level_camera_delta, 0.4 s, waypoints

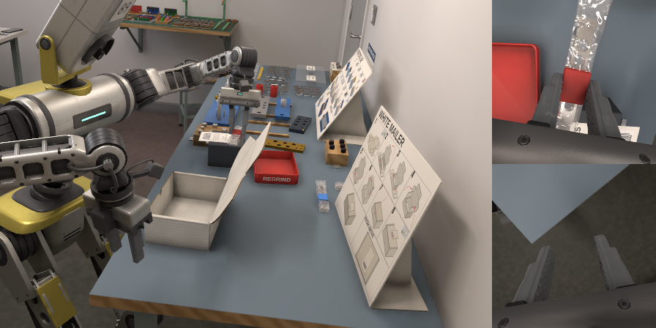R -180 538 751, 9 98 15, 85 0 -52, 44. L 11 530 1348, -3 97 -24, -99 1 16, 25. Base. Camera 677, 3 43 90, 100 -7 0

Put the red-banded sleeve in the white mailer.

R500501500 L456503364500499500494 B500500500
